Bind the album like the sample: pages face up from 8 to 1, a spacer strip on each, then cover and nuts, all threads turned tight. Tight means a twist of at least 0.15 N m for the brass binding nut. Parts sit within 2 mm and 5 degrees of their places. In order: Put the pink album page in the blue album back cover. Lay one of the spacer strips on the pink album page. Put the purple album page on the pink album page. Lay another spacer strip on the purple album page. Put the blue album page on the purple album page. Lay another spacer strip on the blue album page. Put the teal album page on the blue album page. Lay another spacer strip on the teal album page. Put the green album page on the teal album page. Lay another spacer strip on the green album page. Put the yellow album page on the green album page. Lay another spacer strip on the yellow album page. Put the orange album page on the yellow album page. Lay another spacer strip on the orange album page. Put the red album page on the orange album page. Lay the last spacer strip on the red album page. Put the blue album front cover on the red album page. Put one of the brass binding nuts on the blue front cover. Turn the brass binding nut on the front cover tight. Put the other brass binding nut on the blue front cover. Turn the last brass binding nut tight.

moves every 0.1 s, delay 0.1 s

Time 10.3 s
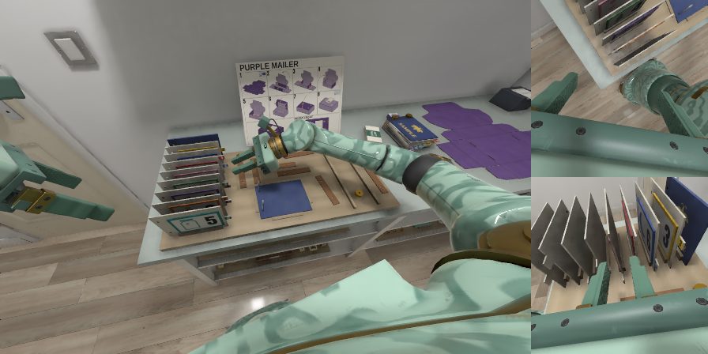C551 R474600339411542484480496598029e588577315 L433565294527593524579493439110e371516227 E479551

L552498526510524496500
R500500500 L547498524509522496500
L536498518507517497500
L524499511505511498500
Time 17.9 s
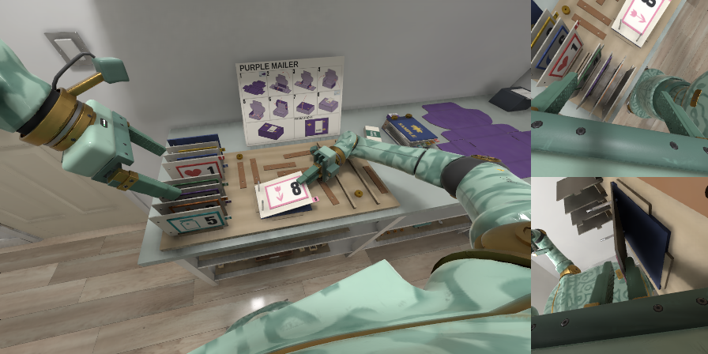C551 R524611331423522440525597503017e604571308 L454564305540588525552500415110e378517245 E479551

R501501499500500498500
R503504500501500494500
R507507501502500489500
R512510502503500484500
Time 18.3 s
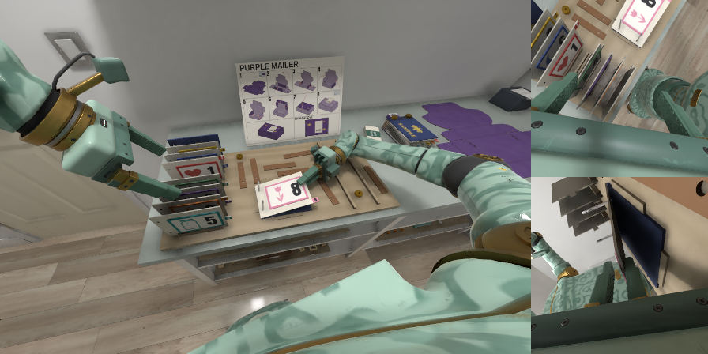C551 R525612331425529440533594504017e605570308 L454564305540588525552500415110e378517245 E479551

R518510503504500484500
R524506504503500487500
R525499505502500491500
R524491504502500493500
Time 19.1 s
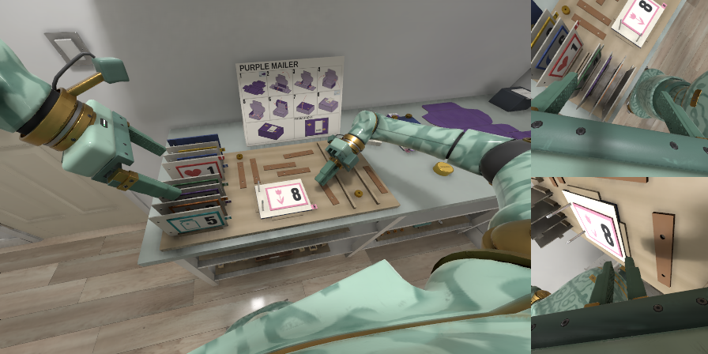C551 R541612334445566449569570516017e613557305 L454564305540588525552500415110e378517245 E479551

R512503499519501469500
R512504500521501470500
R512503501523501473500
R511503502524501475500
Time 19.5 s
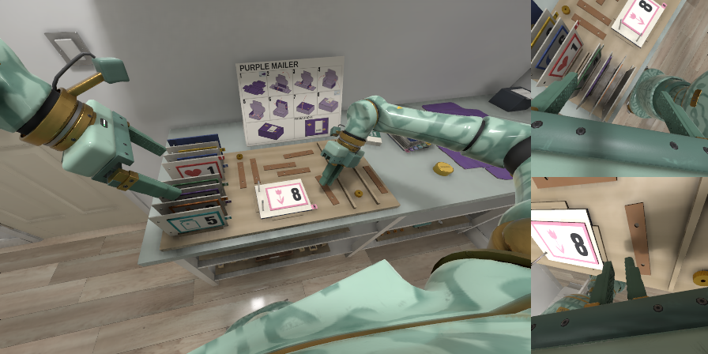C551 R546613334479594475591528530017e615551304 L454564305540588524552500415110e378517245 E479551

R509503502522501480500
R506502501516501487500
R503501501509501493500
hold
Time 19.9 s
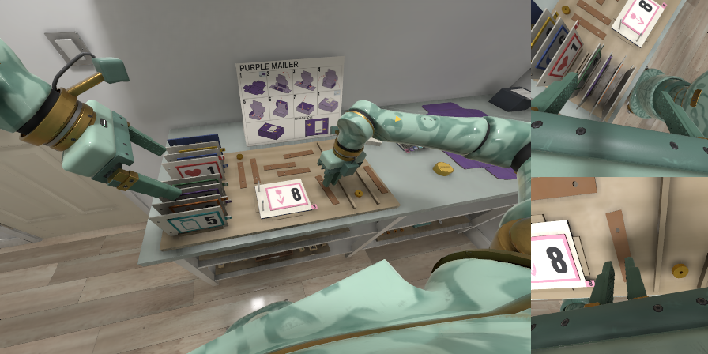C551 R549614335499600499595501532017e615551305 L454564305540588525552500415110e378517245 E479551

hold
hold
R501503500500499500520e500497501
R502508501
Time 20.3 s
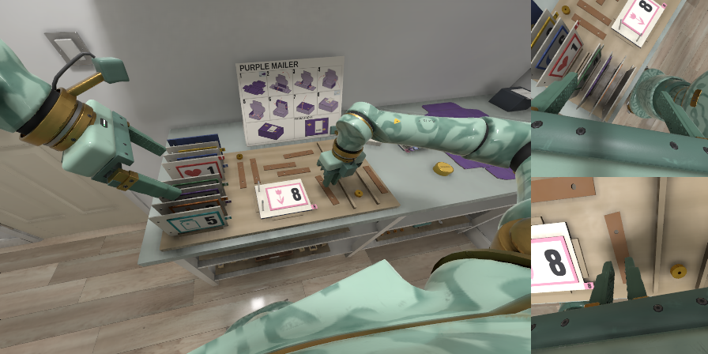C551 R549615335500600500595501533027e615550305 L454564305540588525552500415110e378517245 E479551

R502512502
R502515502500500499500
R501515502
R501512501
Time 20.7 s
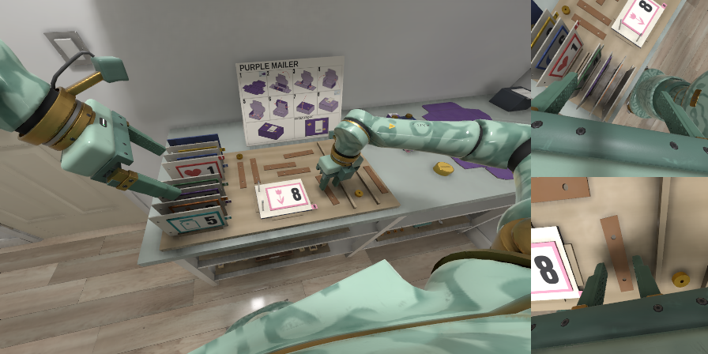C551 R550620336500600500594500533037e614552305 L454564305540588525552500415110e378517245 E479551

R500508500
R500505500
hold
hold
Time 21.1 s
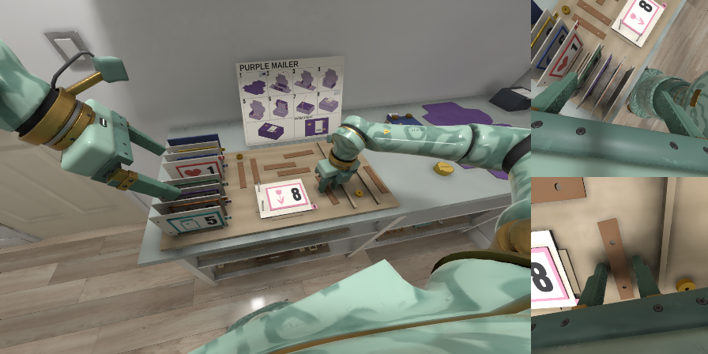C551 R550623336500600500594500533037e614553305 L454564305540588525552500415110e378517245 E479551

R500500499
hold
hold
R500500500
R500501500
R500500500
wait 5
R500500500500500500464
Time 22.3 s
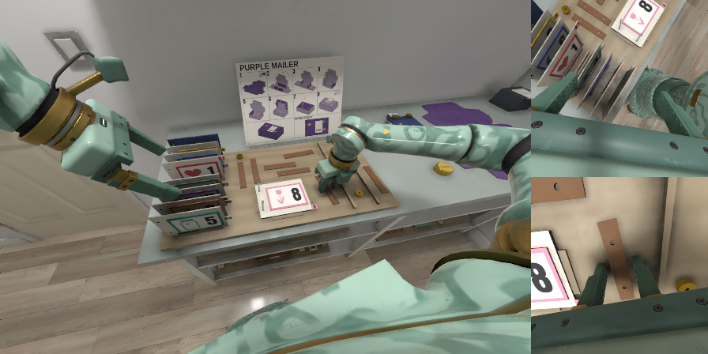C551 R550623337500600500594500533037e614553306 L454564305540588525552500415110e378517245 E479551

hold
hold
hold
R500499499
R500496499500500501500
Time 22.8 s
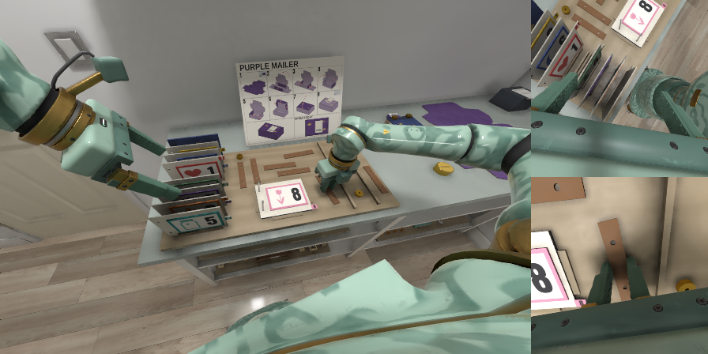C551 R550623336501600500594500533021e614553306 L454564305540588525552500415110e378517245 E479551

R499492500
R492485498499501502500
R484479496498503504500
R470477493498504506500
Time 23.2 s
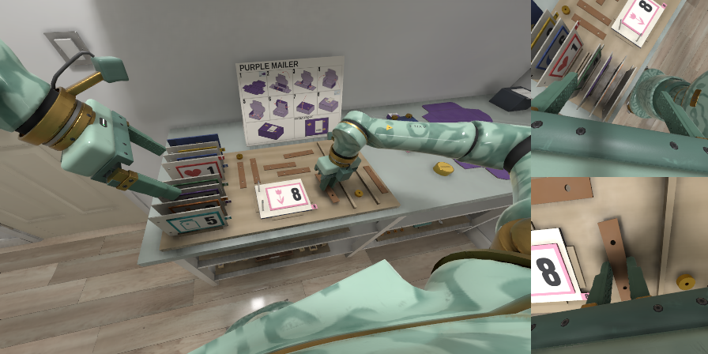C551 R547618336497600499595503531021e614552306 L454564305540588525552500415110e378517245 E479551

R458477490497505507500
R450479487497505506500
R446481487497505504500
R445482486499504501500
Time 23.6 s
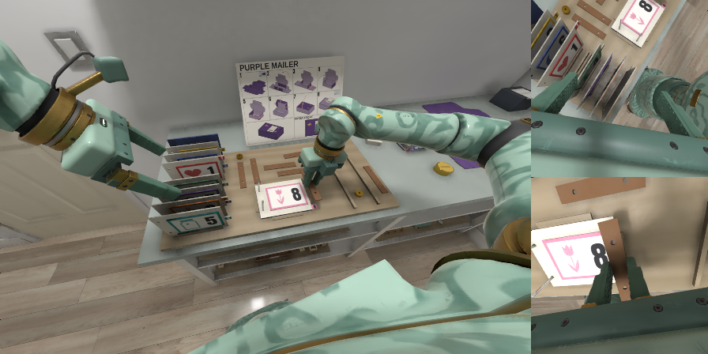C551 R528609331490599496596511524021e604554314 L454564305540588525552500415110e378517245 E479551

R446483487500504499500
R447485487501503497500
R448488487501502495500
R455494489502501494500
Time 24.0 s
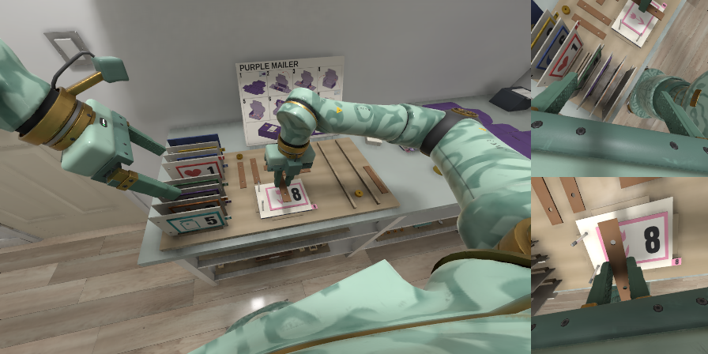C551 R506603326494600497598506520021e581556326 L454564305540588525552500415110e378517245 E479551

R465500491502501495500
R478503494502501497500
R490503497
R497502499
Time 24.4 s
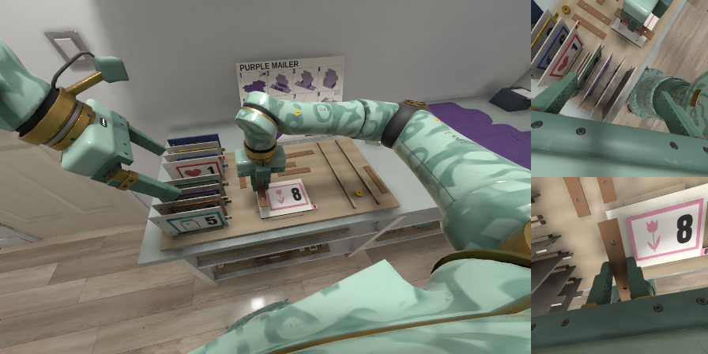C551 R495603323500600500598500518021e568555330 L454564305540588525552500415110e378517245 E479551

hold
hold
R501502501501500499500
R502505502501500498500
